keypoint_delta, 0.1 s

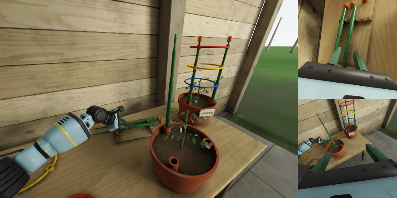R 401 -19 -56, -12 43 90, 99 -2 14, 110. L -147 436 526, 44 73 52, 25 46 -85, 40. Base. Head 6 26. Camera 1183, 0 44 90, 100 0 0

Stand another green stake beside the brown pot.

L499514507500501500500501500 B500500500
